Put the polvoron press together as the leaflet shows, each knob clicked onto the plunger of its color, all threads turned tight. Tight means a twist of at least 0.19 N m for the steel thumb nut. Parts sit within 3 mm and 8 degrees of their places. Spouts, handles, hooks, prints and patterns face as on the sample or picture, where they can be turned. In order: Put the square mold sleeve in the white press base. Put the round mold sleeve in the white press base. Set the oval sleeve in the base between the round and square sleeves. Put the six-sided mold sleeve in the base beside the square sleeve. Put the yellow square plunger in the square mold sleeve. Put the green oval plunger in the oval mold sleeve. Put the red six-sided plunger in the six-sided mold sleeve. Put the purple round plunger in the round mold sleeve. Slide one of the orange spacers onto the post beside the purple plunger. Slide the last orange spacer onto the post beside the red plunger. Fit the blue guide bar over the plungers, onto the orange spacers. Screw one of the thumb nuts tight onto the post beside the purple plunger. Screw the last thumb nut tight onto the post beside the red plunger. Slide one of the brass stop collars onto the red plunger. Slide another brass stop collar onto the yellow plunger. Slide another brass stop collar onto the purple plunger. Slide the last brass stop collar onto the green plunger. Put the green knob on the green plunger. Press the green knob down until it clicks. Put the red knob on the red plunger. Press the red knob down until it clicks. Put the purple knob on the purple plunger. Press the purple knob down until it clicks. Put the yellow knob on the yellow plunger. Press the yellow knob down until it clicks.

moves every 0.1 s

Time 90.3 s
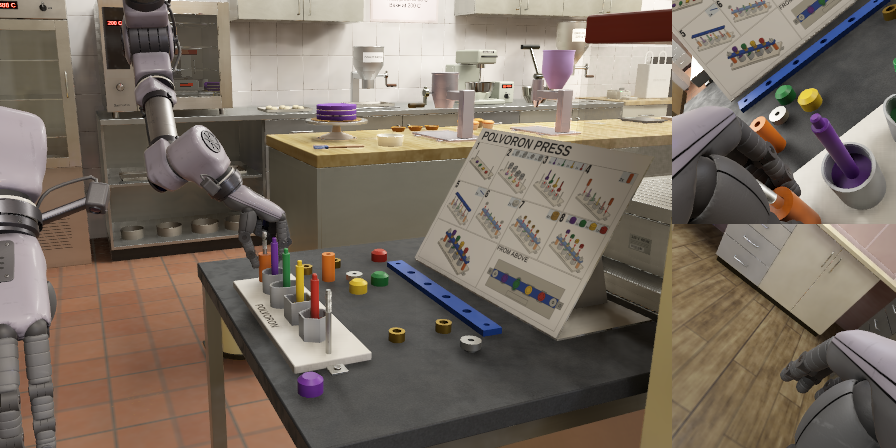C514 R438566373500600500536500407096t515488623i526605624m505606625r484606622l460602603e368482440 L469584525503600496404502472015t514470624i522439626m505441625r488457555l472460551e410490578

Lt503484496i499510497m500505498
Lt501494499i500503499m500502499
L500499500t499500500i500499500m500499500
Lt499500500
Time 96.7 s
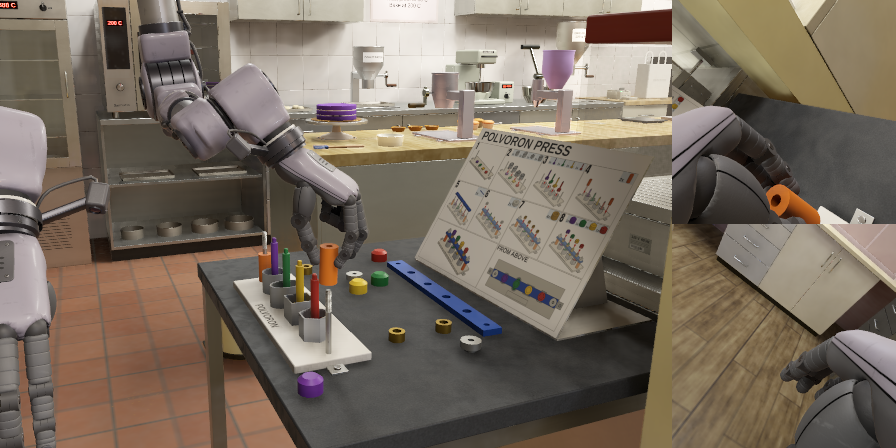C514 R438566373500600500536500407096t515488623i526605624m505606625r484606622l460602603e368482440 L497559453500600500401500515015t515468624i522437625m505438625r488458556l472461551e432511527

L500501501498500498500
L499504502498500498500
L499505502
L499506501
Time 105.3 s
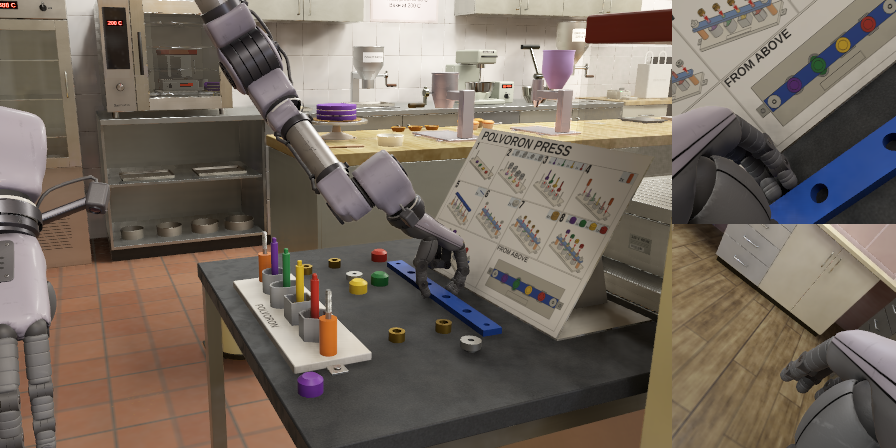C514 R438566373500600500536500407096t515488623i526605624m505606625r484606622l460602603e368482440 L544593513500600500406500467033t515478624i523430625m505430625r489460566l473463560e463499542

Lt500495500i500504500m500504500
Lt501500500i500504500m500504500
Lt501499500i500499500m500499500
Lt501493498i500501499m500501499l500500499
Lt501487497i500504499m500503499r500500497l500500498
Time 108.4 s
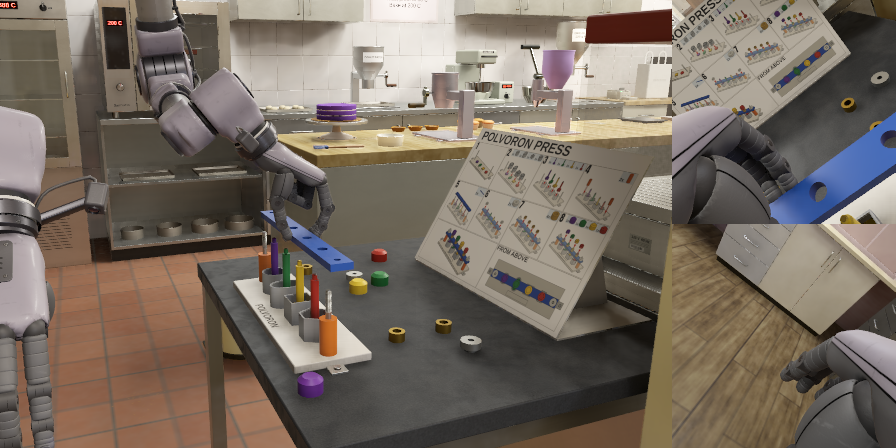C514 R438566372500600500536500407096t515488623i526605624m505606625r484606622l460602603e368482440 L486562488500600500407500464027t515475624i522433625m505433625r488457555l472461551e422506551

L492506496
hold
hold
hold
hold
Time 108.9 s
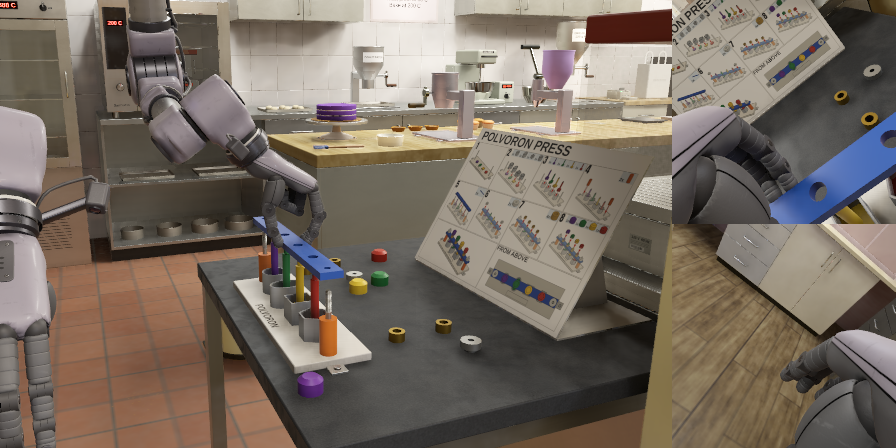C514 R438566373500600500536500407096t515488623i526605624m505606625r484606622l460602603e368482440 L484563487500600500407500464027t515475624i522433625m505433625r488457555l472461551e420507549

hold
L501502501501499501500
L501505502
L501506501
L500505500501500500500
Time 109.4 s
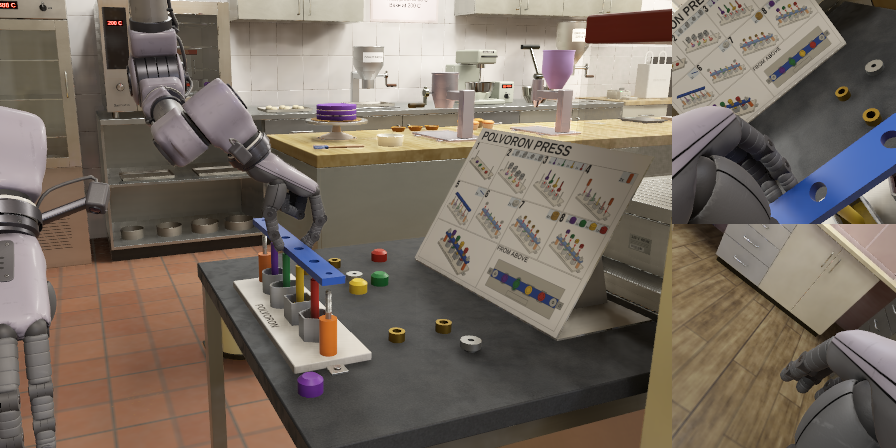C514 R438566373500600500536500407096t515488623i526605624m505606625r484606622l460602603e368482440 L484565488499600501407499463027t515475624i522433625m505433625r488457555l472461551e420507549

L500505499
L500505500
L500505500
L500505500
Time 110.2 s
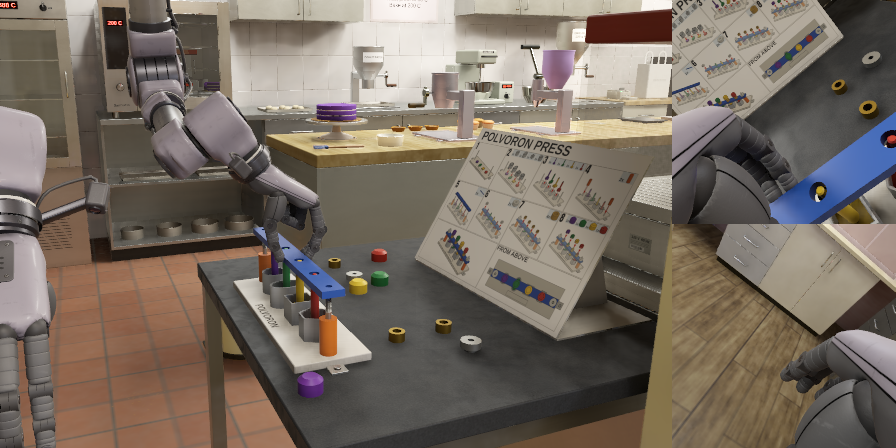C514 R438566373500600500536500407096t515488623i526605624m505606625r484606622l460602603e368482440 L484569488499600502407500463027t515475624i522433625m505433625r488457555l472461551e420507548

L500504500
hold
hold
L500501500
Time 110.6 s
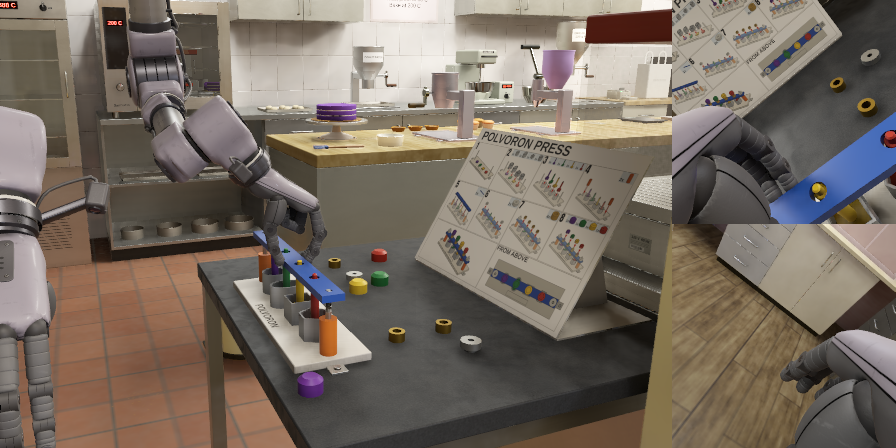C514 R438566373500600500536500407096t515488623i526605624m505606625r484606622l460602603e368482440 L484570488499600502407500463027t515475624i522433625m505433625r488457555l472461551e420507547

L500509500t502487497m500507497l500499500
L500516500
L500517500
L500513501
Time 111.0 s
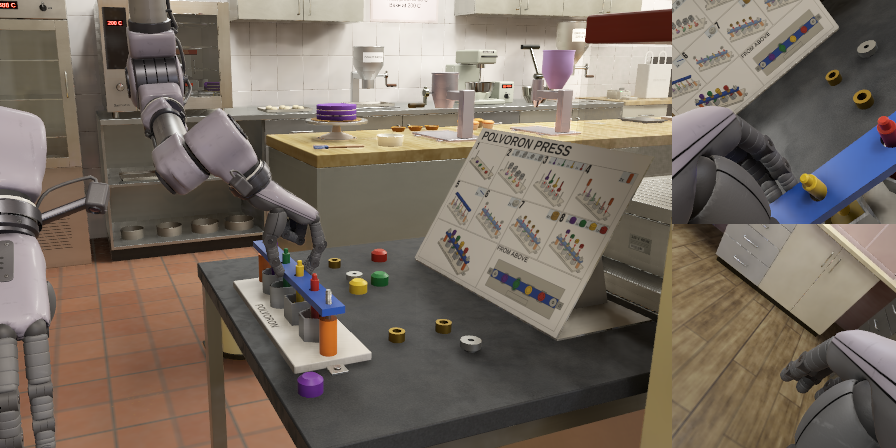C514 R438566373500600500536500407096t515488623i526605624m505606625r484606622l460602603e368482440 L484576488499600502407500463027t515476624i522433625m505433625r488457555l472460551e420508546

L501508500
hold
L500500500
hold
Lt502488497i500506499m500506498
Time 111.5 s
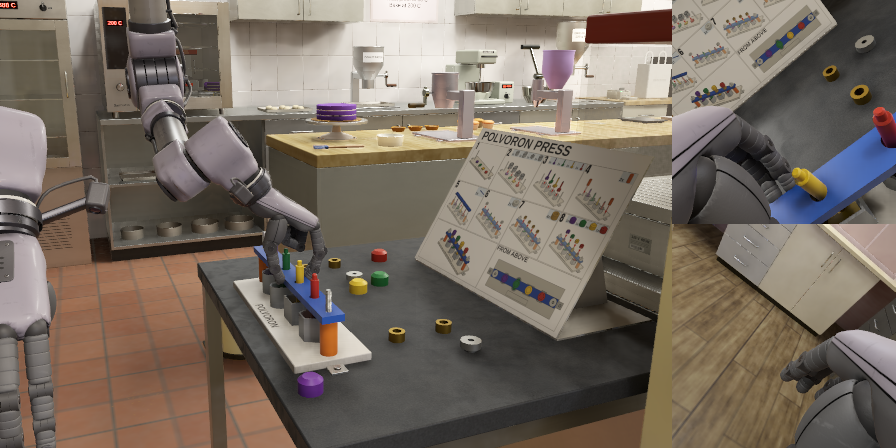C514 R438566373500600500536500407096t515488623i526605624m505606625r484606622l460602603e368482440 L484578488499600502407500464027t515476624i522433625m505433624r488457555l472460551e421508546

Lt501494499i500503499m500503499
L500499500t500501500i500500499m500499500
Li500499500
Lm500499500
Lt500501500i500499500m500499500
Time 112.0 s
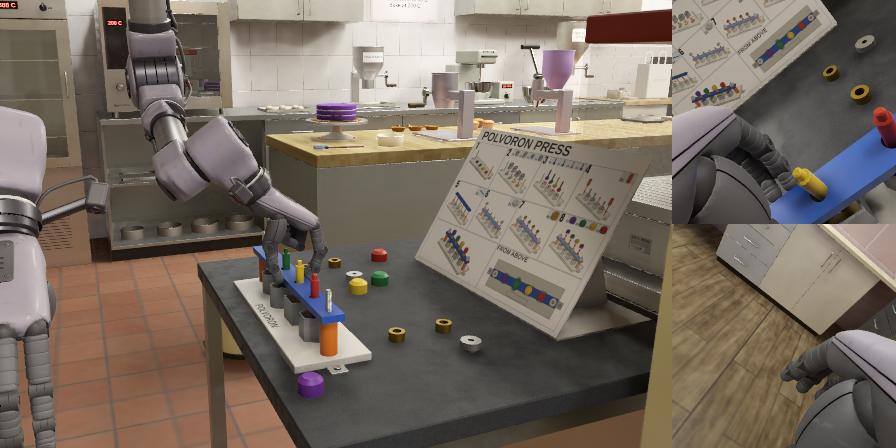C514 R438566373500600500536500407096t515488623i526605624m505606625r484606622l460602603e368482440 L484577488499600502407500463031t515478624i522432625m505432625r488457555l472460551e420508546

Lt500502500i500498500m500498500
L500499500t500504500i500496500m500496500
L500498500t500503500m500496500r500501501l500500501
L501490501t500501500i500497500m500497500r500501505l500501504
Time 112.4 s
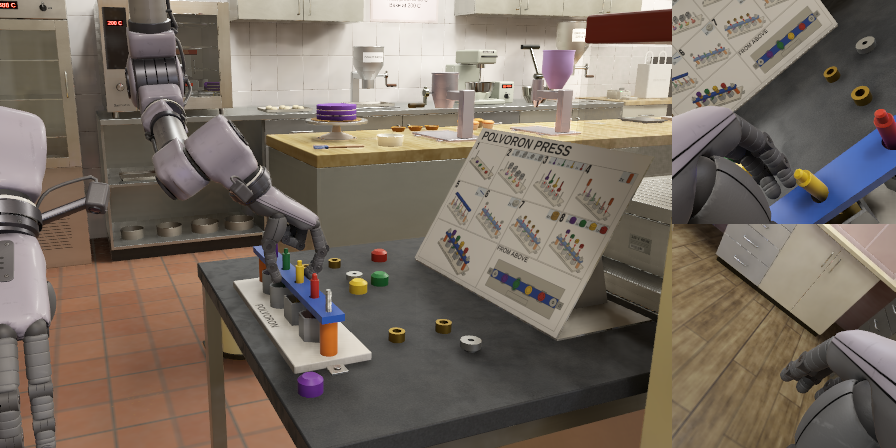C514 R438566373500600500536500407096t515488623i526605624m505606625r484606622l460602603e368482440 L484577488499600502407500463038t515481624i523428625m505428625r488458556l472460551e420508546

L502479503500499500500i500498500m500498500r500501506l501503506
L506472510500497500500i500498500r500501505l501502506
L510472519500494500500r500501505
L516482530500492500500r500501504l500500502
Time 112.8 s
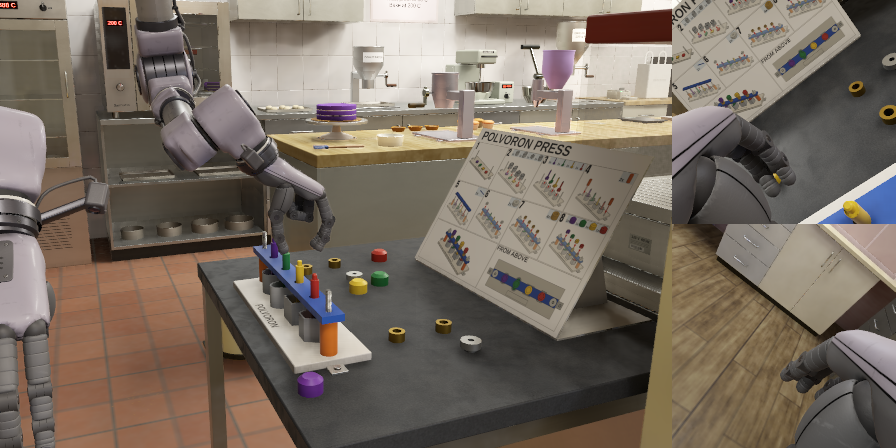C514 R438566373500600500536500407096t515488623i526605624m505606625r484606622l460602603e368482440 L487566493499600501409500458039t515481624i523426625m505426625r489459563l473462558e424506552

L521497538500489500500r500501503
L523509541500488500500l500500501
L524517542500488499500m500499500r500500501
L523522541500489499500
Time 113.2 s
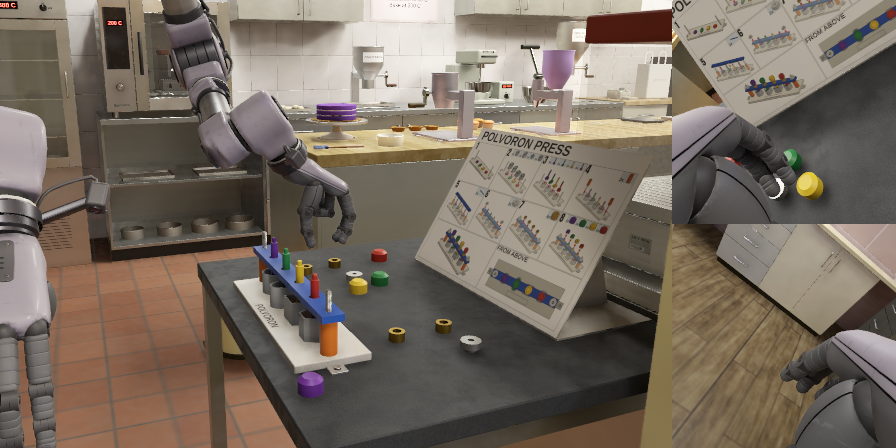C514 R438566373500600500536500407096t515488623i526605624m505606625r484606622l460602603e368482440 L496569509499600501417500445039t515481624i523426625m505426625r489460565l473462559e436500564

L521525539500489500500
L521527539500489500500
L521527537500489499500
L517524532500491499500
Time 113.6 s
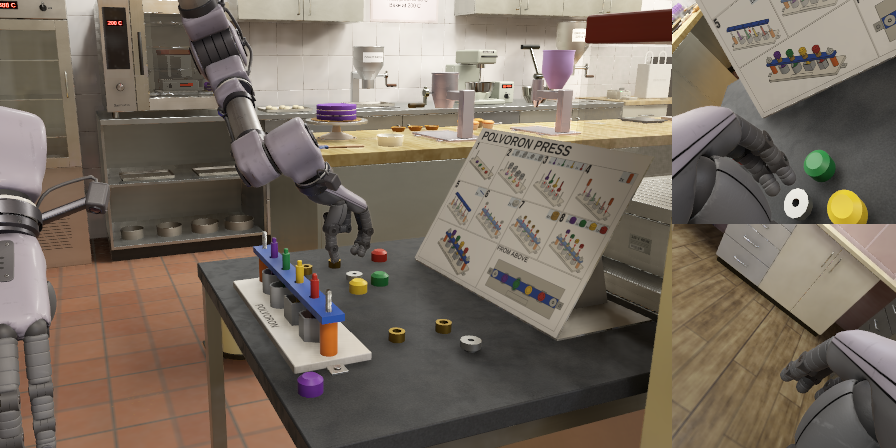C514 R438566373500600500536500407096t515488623i526605624m505606625r484606622l460602603e368482440 L505580525500600500426500432040t515481624i523426625m505425625r489460566l473462559e445495568

L514519525500493500500
L508511515500496500500
hold
hold
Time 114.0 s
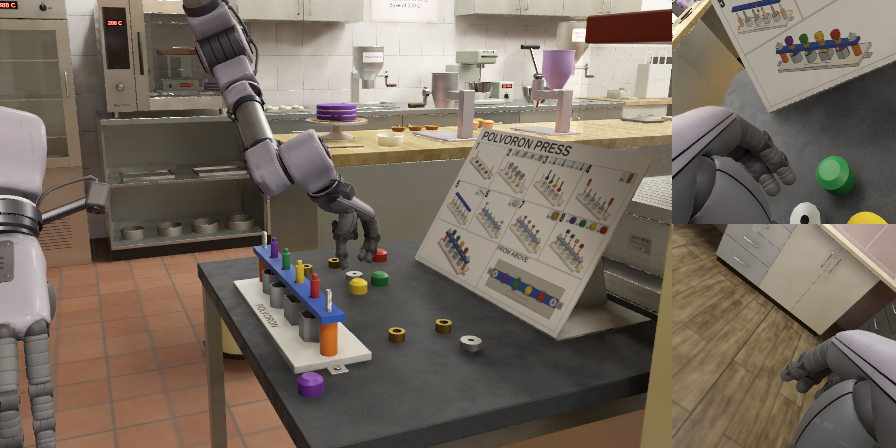C514 R438566373500600500536500407096t515488623i526605624m505606625r484606622l460602603e368482440 L509586532500600500431500427040t515481624i523426625m505425625r489460566l473462559e448494568

L500500500500500500500
hold
L500500500t500501500i500499500
L499505499
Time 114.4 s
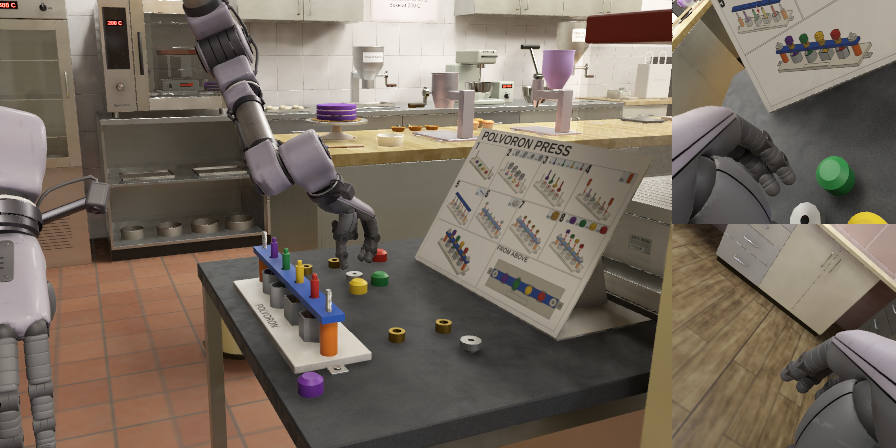C514 R438566373500600500536500407096t515488623i526605624m505606625r484606622l460602603e368482440 L509586532500600500431500427040t515481624i523425625m505425625r489460566l473462559e448494568

L500511499
L500514499
L500513500
L499510500
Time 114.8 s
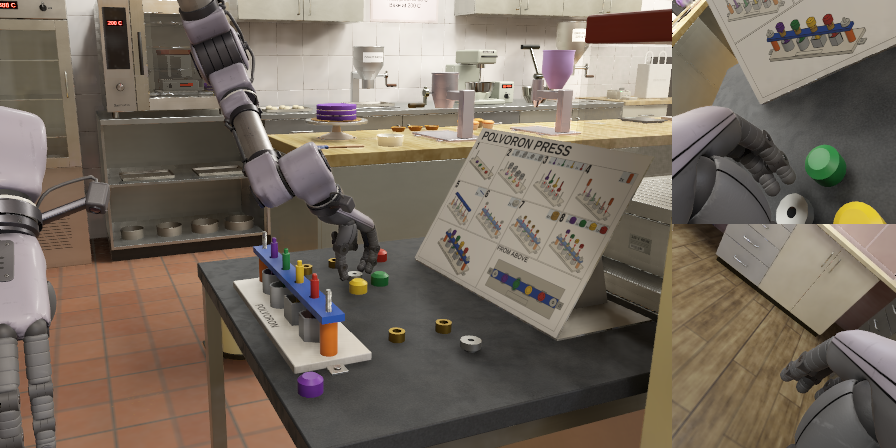C514 R438566373500600500536500407096t515488623i526605624m505606625r484606622l460602603e368482440 L509591532500600500431500427041t515481624i523425625m505425625r489460566l473462559e446497565

L500507500
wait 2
L500500500
hold
Lt500499500
Lt500496500i500503500m500503500
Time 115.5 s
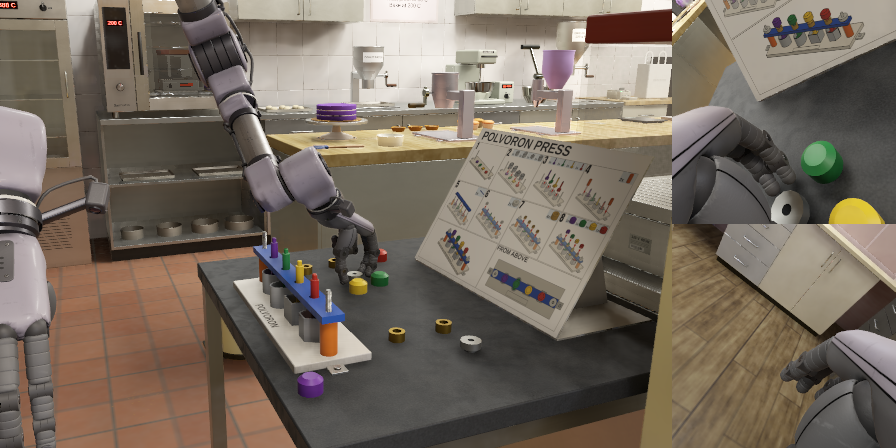C514 R438566373500600500536500407096t515488623i526605624m505606625r484606622l460602603e368482440 L509593532500600500431500427040t515481624i523425625m505425625r489460566l473462559e446498563

Lt500495500i500504500m500504500
Lt500495500m500504500
Lt500496500i500503500m500504500
Lt500496500i500503500m500504500
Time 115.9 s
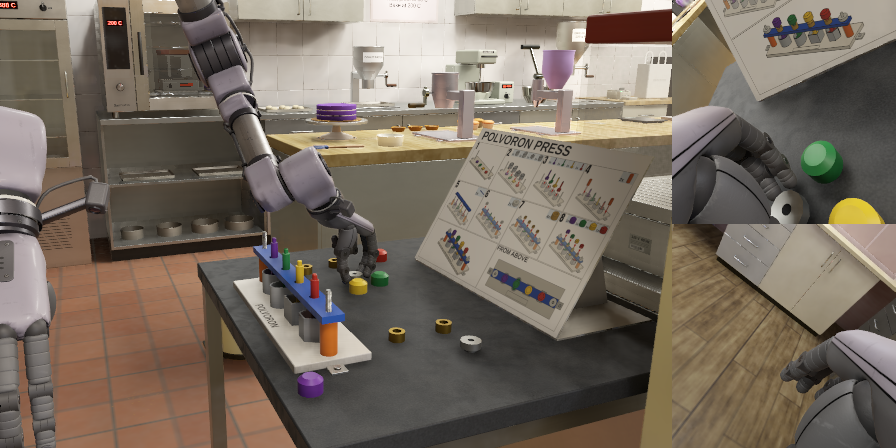C514 R438566373500600500536500407096t515488623i526605624m505606625r484606622l460602603e368482440 L509593532500600500431500427030t515475624i523430625m505431625r489460566l473462559e446498563

Lt500496500i500503500m500504500
Lt500499500i500503500m500504500
Lt500502500i500503500m500504500
Li500503500m500499500
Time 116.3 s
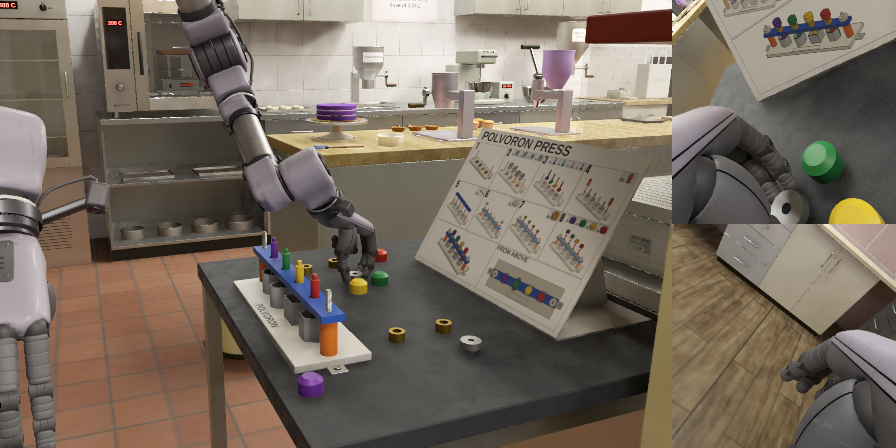C514 R438566373500600500536500407096t515488623i526605624m505606625r484606622l460602603e368482440 L509593532500600500431500427026t515475624i522433625m505435625r489460566l473462559e446498563

Li500503500
Li500503500
Lt500497500i500499500m500501500
Lt501490498i500502499m500505499r500500499l500500499
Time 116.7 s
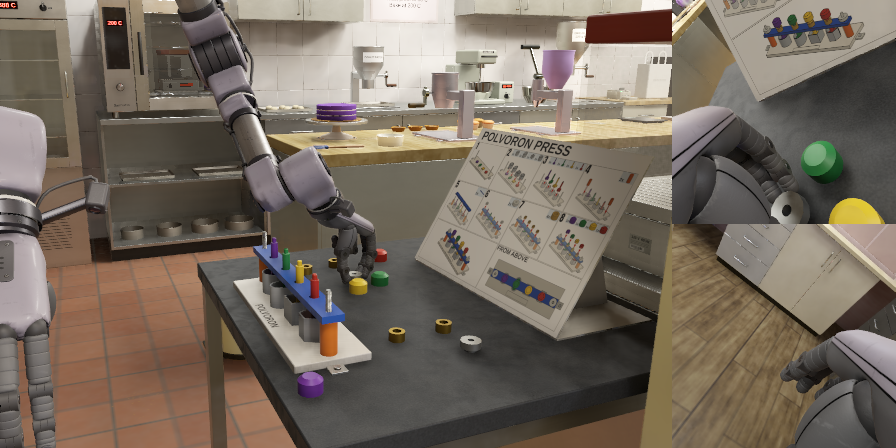C514 R438566373500600500536500407096t515488623i526605624m505606625r484606622l460602603e368482440 L509593532500600500431500427027t515476624i522435625m505433625r489460566l473462559e446498563

Lt502484496i500505499m500508498r500500497l500500497
Lt502483495i499508498m500508497
Li499509498m500508497r500500497l500500498
Lt501485496r500500497l500500498
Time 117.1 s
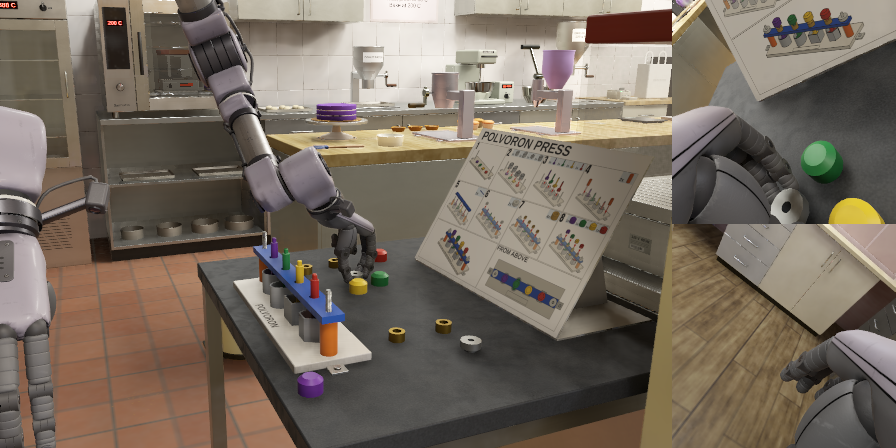C514 R438566373500600500536500407096t515488623i526605624m505606625r484606622l460602603e368482440 L509593532500600500431500427021t515472624i522434625m505435625r489460562l473462556e446498563

Ll500500498
Lr500500497l500500498
hold
Lr500499497l500499498
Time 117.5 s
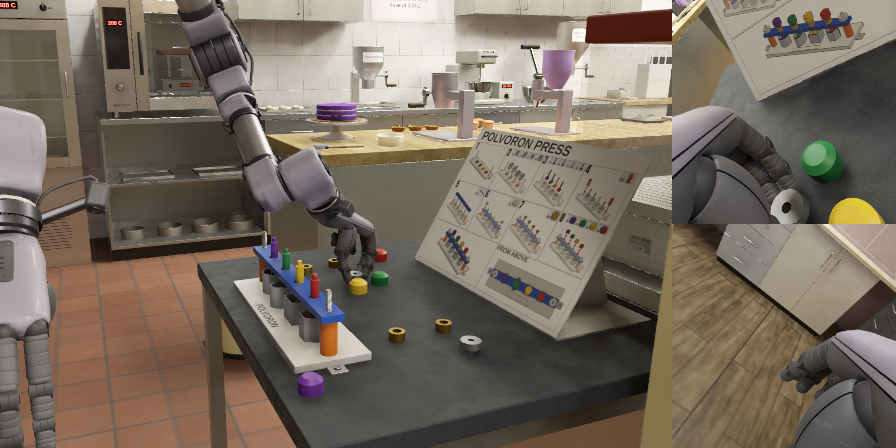C514 R438566373500600500536500407096t515488623i526605624m505606625r484606622l460602603e368482440 L509593532500600500431500427021t515472624i522435625m505436625r489460559l473462554e446498563

L497492499
L491481498500499500500
L482472498500497500500r500499499l500499498
L473466495500496500500
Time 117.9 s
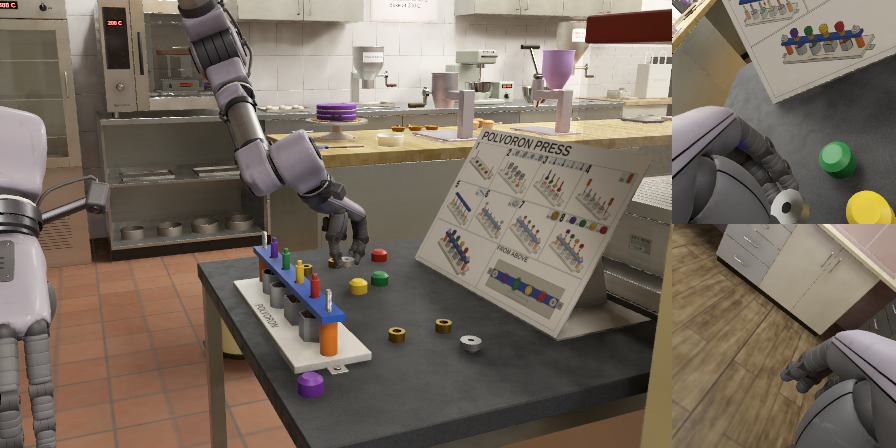C514 R438566373500600500536500407096t515488623i526605624m505606625r484606622l460602603e368482440 L505586531500600500433500426021t515472624i522435625m505436625r488458557l473461552e445495568

L466466493500496500500
L462467493500495500500
L459470493500495501500
L458472492500495501500
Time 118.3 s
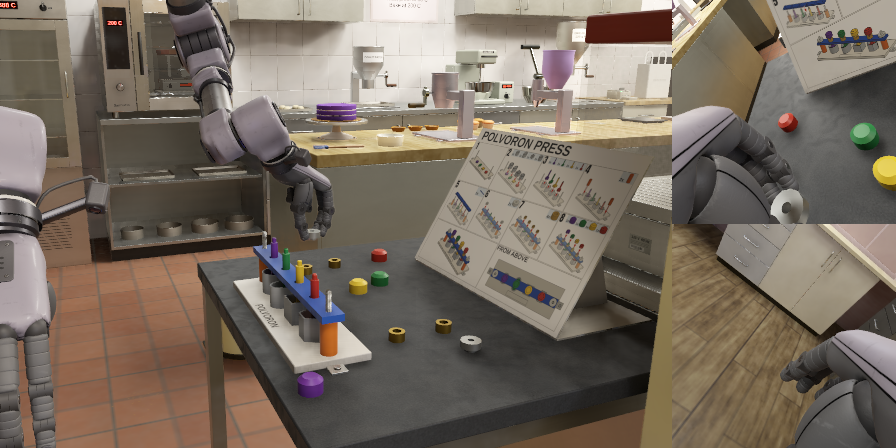C514 R438566373500600500536500407096t515488623i526605624m505606625r484606622l460602603e368482440 L487570528500600500438500421021t515472624i522435625m505436625r488458557l472460551e436493575

L457475492500494500500
L456480492500494500500
L464491493500496501500
L474501495500497501500
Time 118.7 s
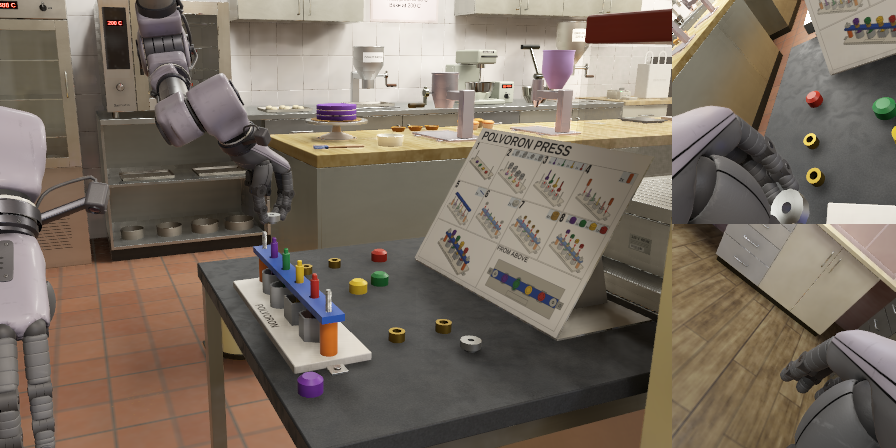C514 R438566373500600500536500407096t515488623i526605624m505606625r484606622l460602603e368482440 L471564525500600500444500417021t515472624i522435625m505436625r488458557l472460551e418495573

L488505497500498500500
L496503499
L499501500
hold
hold
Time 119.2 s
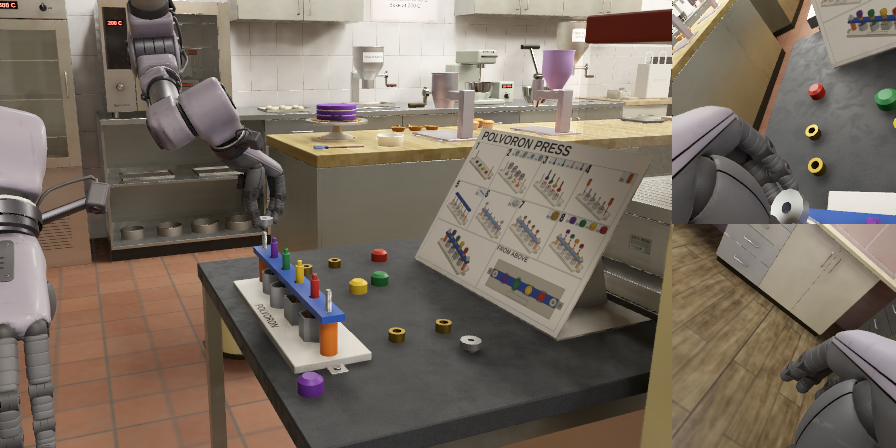C514 R438566373500600500536500407096t515488623i526605624m505606625r484606622l460602603e368482440 L469565525500600500445500416021t515472624i522435625m505436625r488458557l472460551e414496571

L500501500
L499503501501500499500
L499505501
L499505500
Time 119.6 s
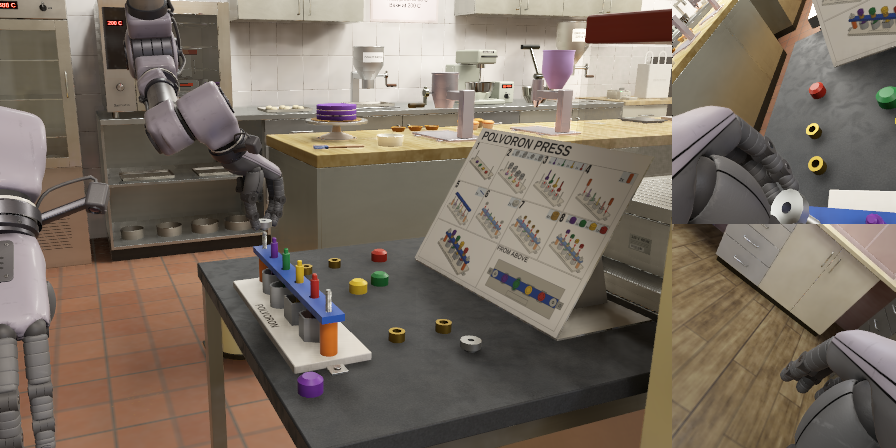C514 R438566373500600500536500407096t515488623i526605624m505606625r484606622l460602603e368482440 L469566525501600501445501416021t515472624i522435625m505436625r488458557l472460551e413496570

L500505500
L500506500
L500506500
L500499500
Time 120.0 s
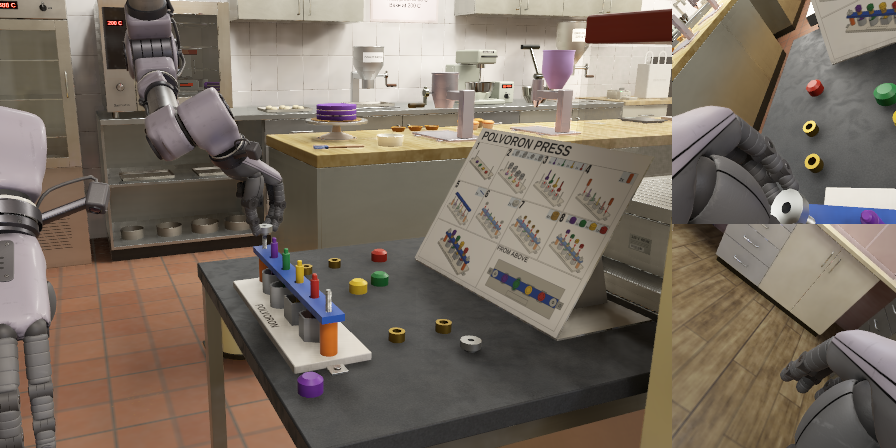C514 R438566373500600500536500407096t515488623i526605624m505606625r484606622l460602603e368482440 L469568525501600501445501416021t515472624i522435625m505436625r488458557l472460551e413496570

hold
hold
hold
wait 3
L500501499i499509497r500499499l500499500
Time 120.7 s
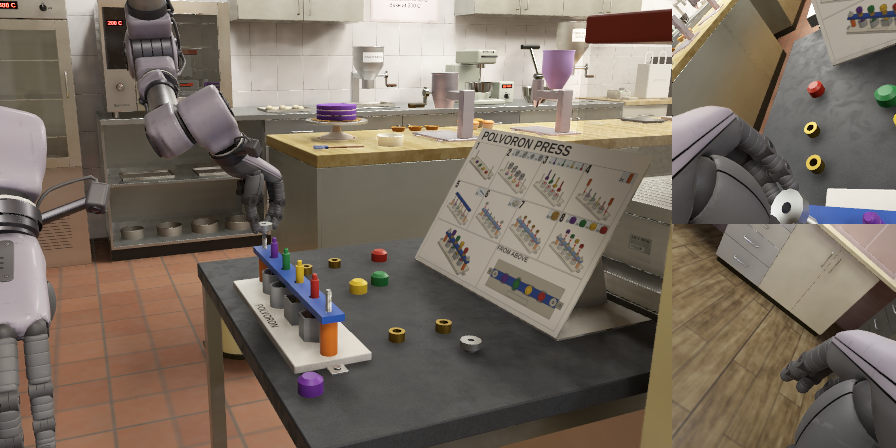C514 R438566373500600500536500407096t515488623i526605624m505606625r484606622l460602603e368482440 L469567525501600501445501416021t515472624i522435625m505436625r488458557l472460551e413496570

L501501499
L501501500
hold
L500500501
L500500501
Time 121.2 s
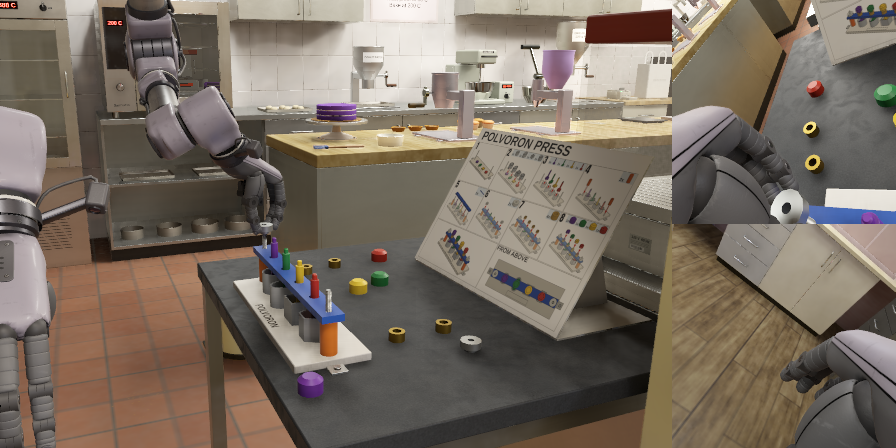C514 R438566373500600500536500407096t515488623i526605624m505606625r484606622l460602603e368482440 L469568525501600501445501416021t515472624i522435625m505436625r488457556l472460551e413496570

L499500501
hold
hold
L499501500
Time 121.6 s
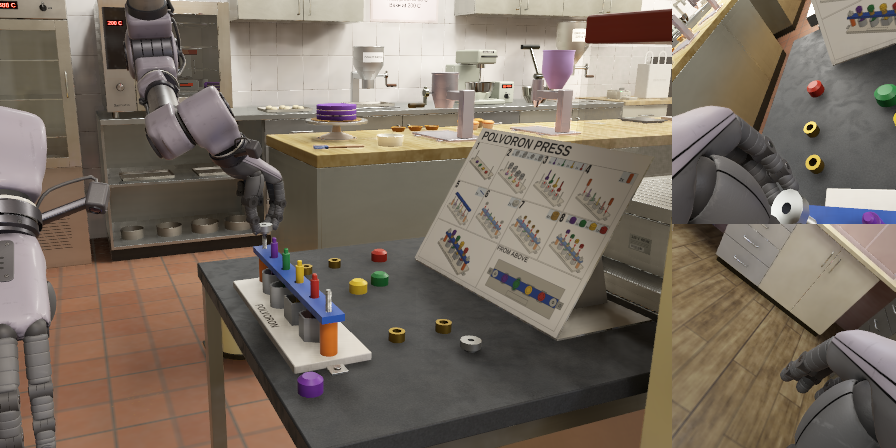C514 R438566373500600500536500407096t515488623i526605624m505606625r484606622l460602603e368482440 L469568525501600501445501416021t515472624i522435625m505436625r488457556l472460551e413496570

L499501499
hold
L500500499
hold
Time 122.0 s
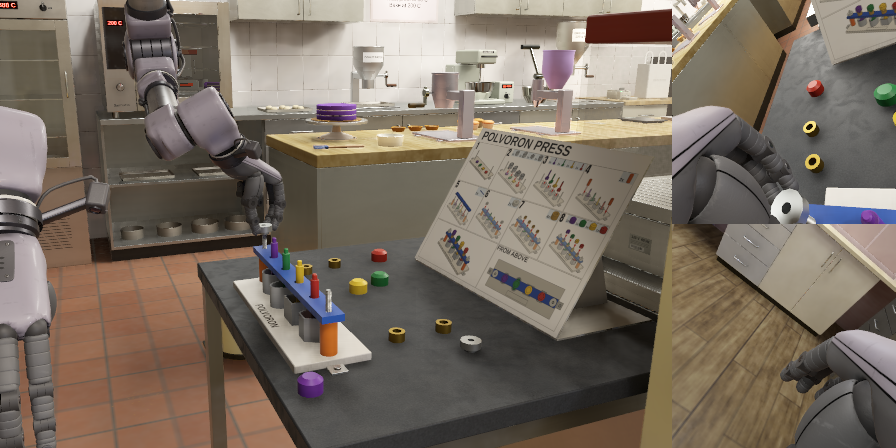C514 R438566373500600500536500407096t515488623i526605624m505606625r484606622l460602603e368482440 L469568525501600501445501416021t515472624i522435625m505436625r488457556l472460551e413496569

L500502500
L500504501
L500505501
L500505500
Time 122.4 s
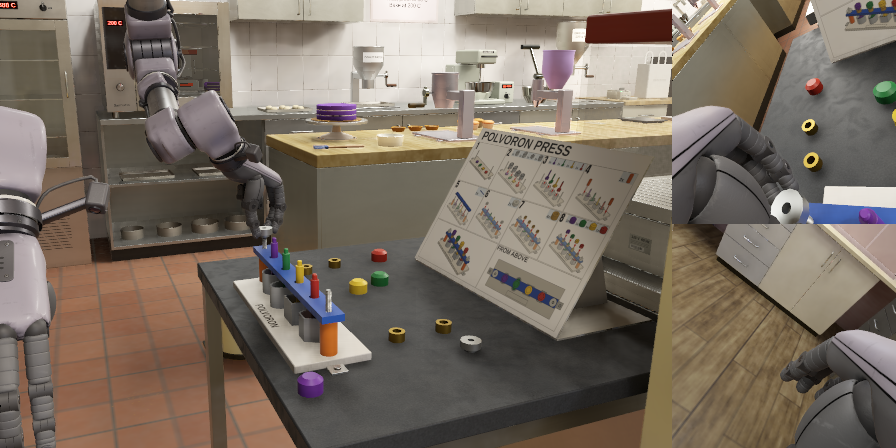C514 R438566373500600500536500407096t515488623i526605624m505606625r484606622l460602603e368482440 L469569525501600501445501416021t515472624i522435625m505436625r488457556l472460551e413497569

L500505500
L500505500
L500505500
L500505500
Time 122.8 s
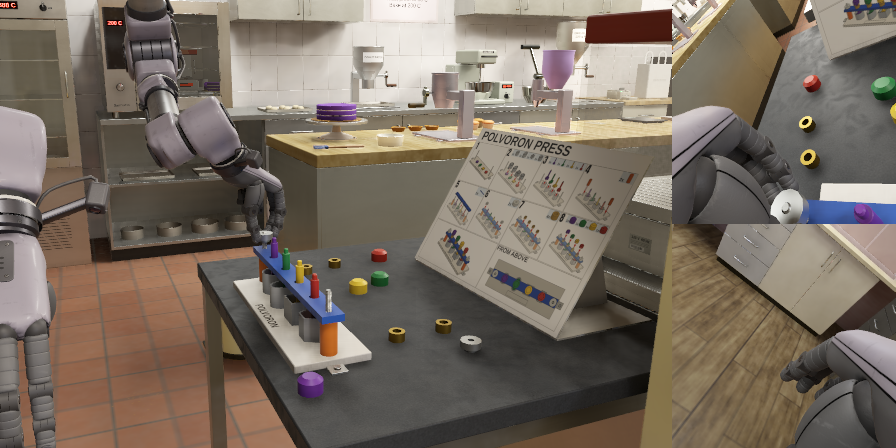C514 R438566373500600500536500407096t515488623i526605624m505606625r484606622l460602603e368482440 L469572525501600501445501416021t515472624i522435625m505436625r488457556l472460551e413497568

L500505500
L500505500
L500505500
L500504500
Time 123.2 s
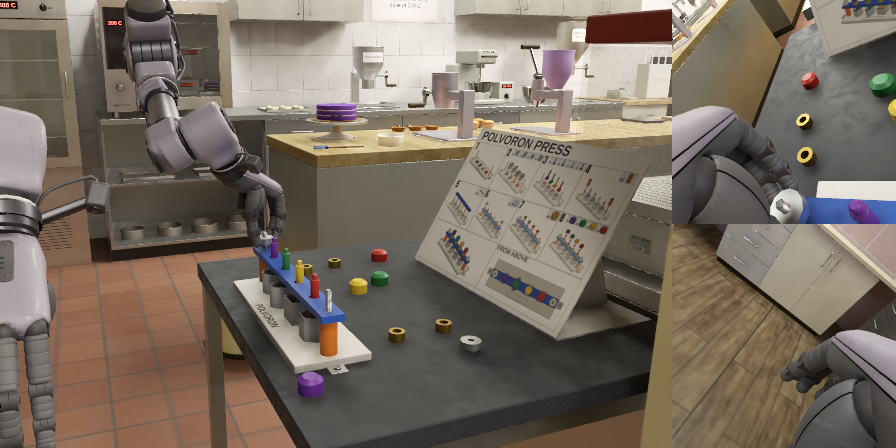C514 R438566373500600500536500407096t515488623i526605624m505606625r484606622l460602603e368482440 L469574525501600501445501416021t514472624i522435625m505436624r488457556l472460551e413498568

hold
hold
L500500500
L500500500500500500500
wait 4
L500501501t501491498i500505499m500503499
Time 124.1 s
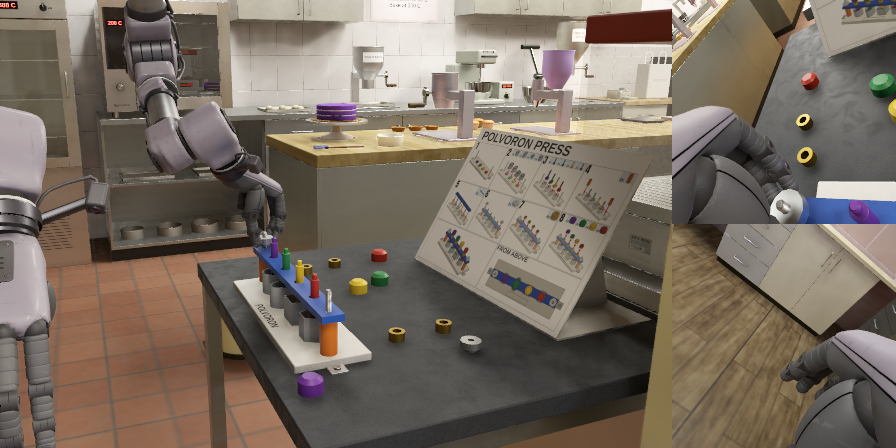C514 R438566373500600500536500407096t515488623i526605624m505606625r484606622l460602603e368482440 L469573525501600501445501416021t514472624i522435625m505436624r488457556l472460551e413498568

L500501502499500501500t500499500i500501500m500501500
Lt500501500i500499500m500499500
L500501502500500501500
L500501501i500498500m500498500
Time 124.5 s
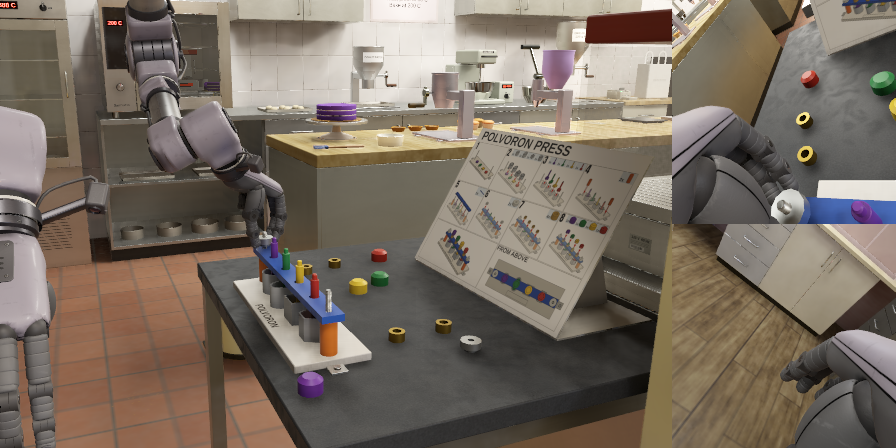C514 R438566373500600500536500407096t515488623i526605624m505606625r484606622l460602603e368482440 L469574525500600500445500416025t514475624i522434625m505435624r488457556l472460551e414497569

Lt500500499m500498500
L502500502t500503500i500496500m500495500
L503500505t500508500i501492500m500491500r500502504l500502504
L505501507t501512500i501489501m500489501r500503506l501503505
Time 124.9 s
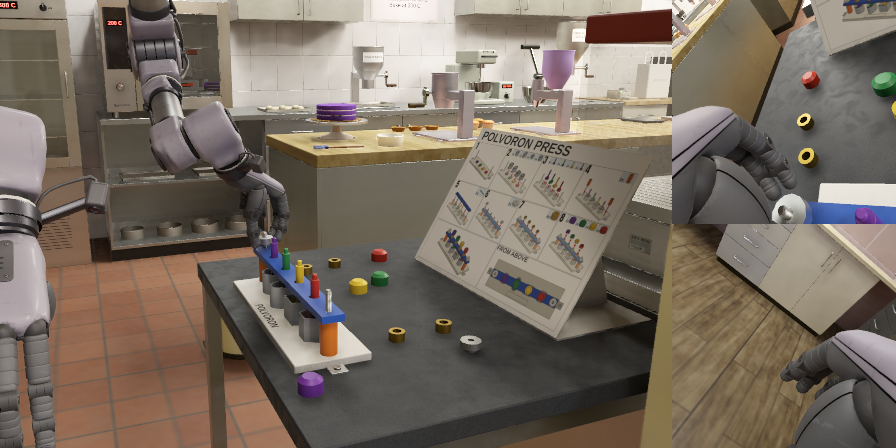C514 R438566373500600500536500407096t515488623i526605624m505606625r484606622l460602603e368482440 L470574526500600500445500416034t514479624i523430625m505430624r488458557l472460552e415497569

L506501509t501514500i501487501m500488501r500502507l501502506
L507501510t501515499i501488500m500488500r500501506l500501505
L507501511t501512499m500492500r500500504
L501501510t501507499
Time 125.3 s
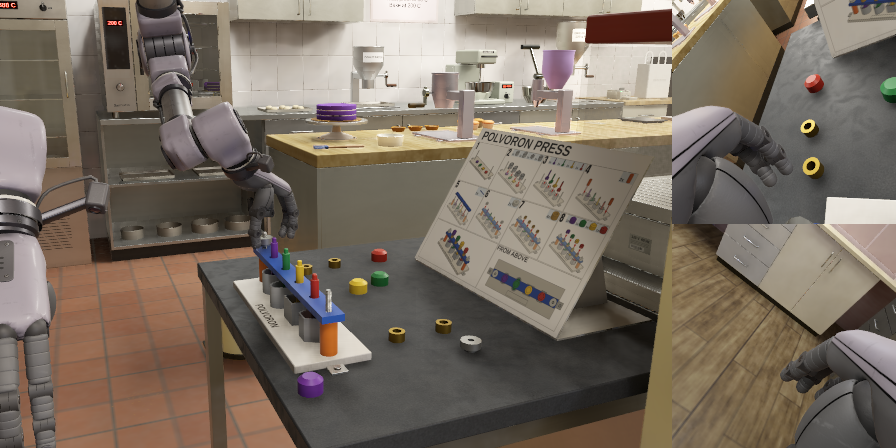C514 R438566373500600500536500407096t515488623i526605624m505606625r484606622l460602603e368482440 L472574531500600500445500416070t515500623i524414625m505415625r489460565l473463559e419495573

L496501511r500500501
L496500513t500498500m500499500
L500500514t500495501
L507500512t500493501
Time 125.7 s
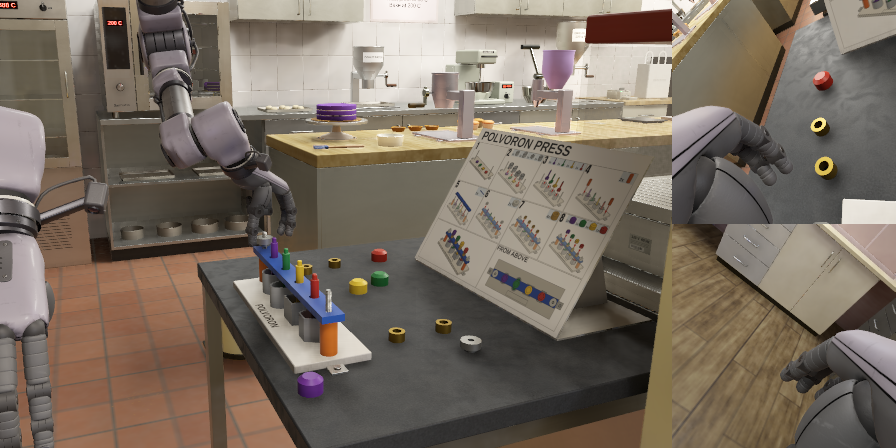C514 R438566372500600500536500407096t515488623i526605624m505606625r484606622l460602603e368482440 L471575535500600500445500416074t515503623i524414625m505414625r489460566l473462559e418492577

L512500510t501490501
L516499504t504489501
L517499498t506490501
L515500490t508493501
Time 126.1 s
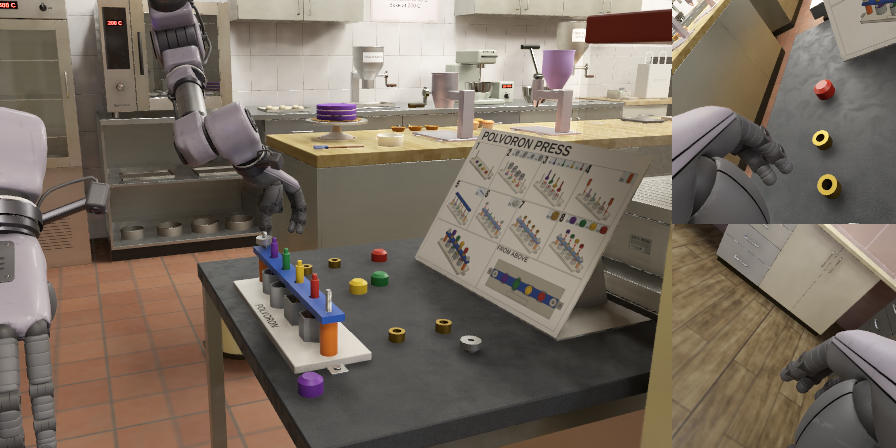C514 R438566373500600500536500407096t515488623i526605624m505606625r484606622l460602603e368482440 L476574538500600500444500417059t512488624i524414625m505414625r489460566l473462559e424490579

L510500486t508499500
L504501484t506503500
L499501485t503506500
L493501487t500508500
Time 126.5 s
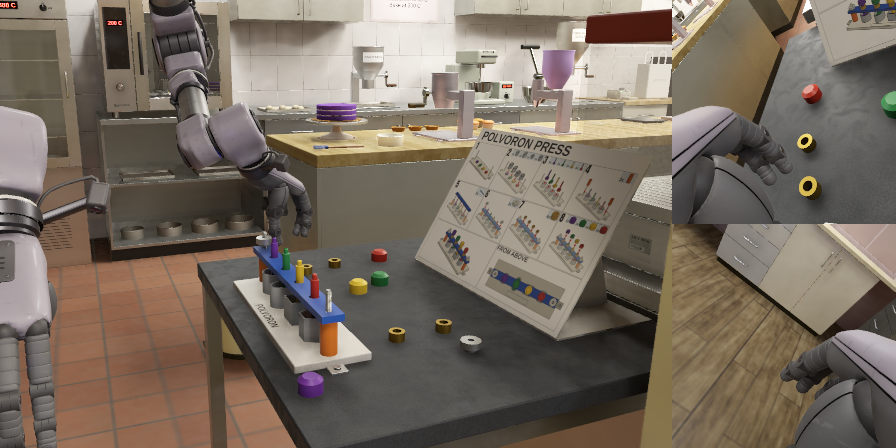C514 R438566373500600500536500407096t515488623i526605624m505606625r484606622l460602603e368482440 L478574533500600500445500417057t520486624i524414625m505414625r489460566l473462559e426493575

L489501490t498508500
L486501495t496508500
L485501501t494508500
L486501508t493506500
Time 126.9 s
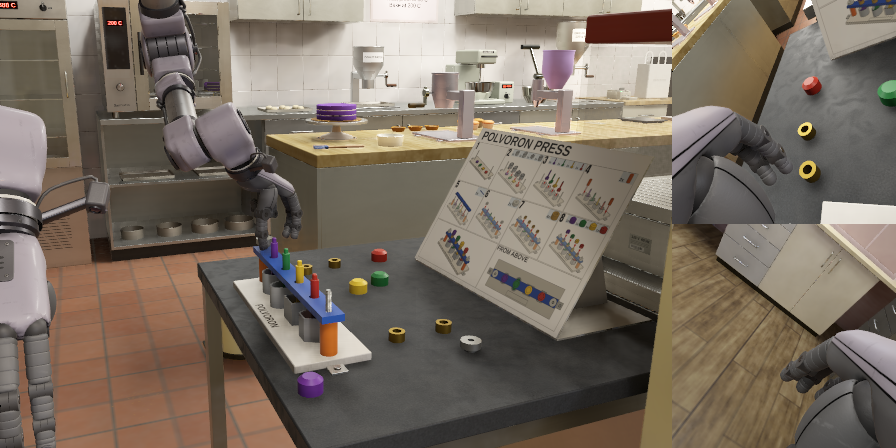C514 R438565372500600500536500407096t515488623i526605624m505606625r484606622l460602603e368482440 L474574530500600500445500416067t521496624i524414625m505414625r489460566l473462559e420495573

L490501512t492501500
L495500514t493496500
L501500514t496493500
L507500512t499491500
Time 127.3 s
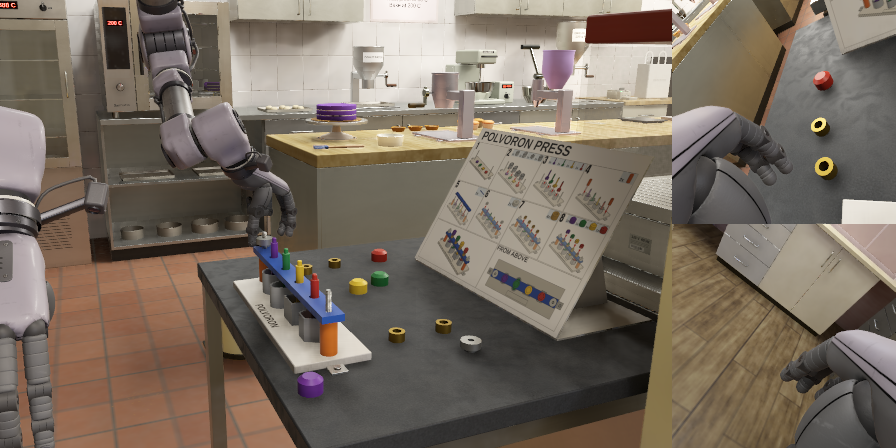C514 R438566373500600500536500407096t515488623i526605624m505606625r484606622l460602603e368482440 L471575535500600500445500416071t511500624i524414625m505414625r489460566l473462559e418492576

L511499509t501491500
L514499504t504491500
L515499498t506492501
L514500492t507495501
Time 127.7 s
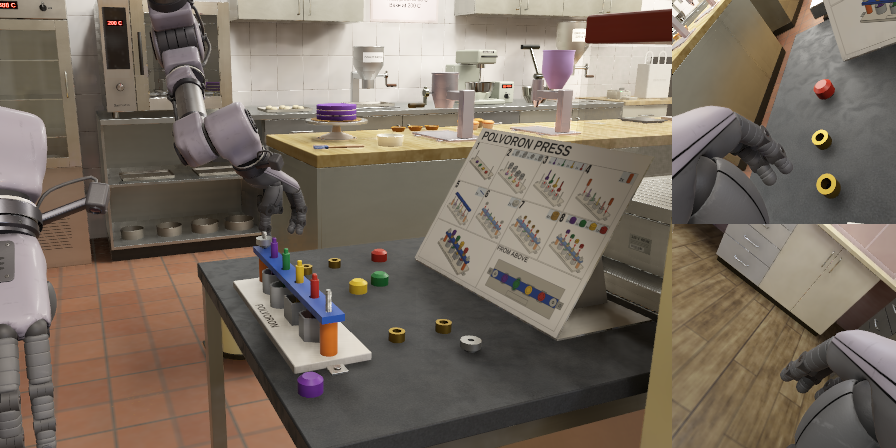C514 R438566373500600500536500407096t515488623i526605624m505606625r484606622l460602603e368482440 L476575538500600500445500417060t510489623i524414625m505414625r489460566l473462559e424490579

L511500487t507500501
L505501484t506504501
L499501484t504506500
L493501486t502508500
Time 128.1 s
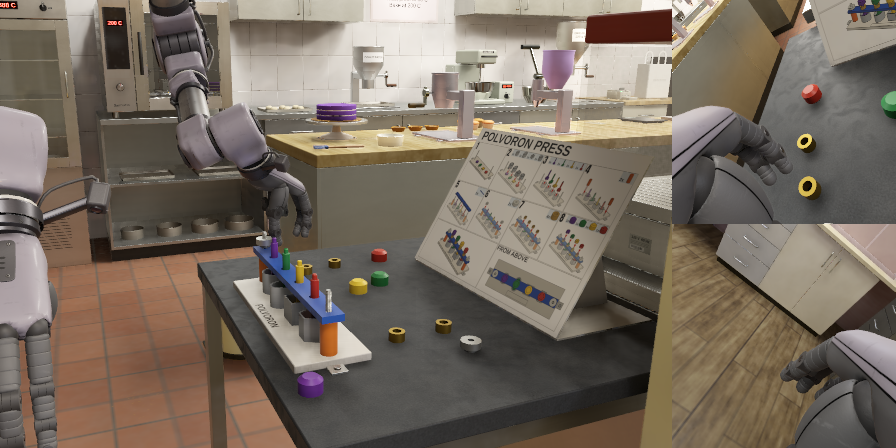C514 R438566373500600500536500407096t515488623i526605624m505606625r484606622l460602603e368482440 L478575532500600500445500416057t519486624i524414625m505414625r489460566l473462559e426493575

L489501490t499509500
L486501496t497509500
L485501500t495508500
L489501503t493506499
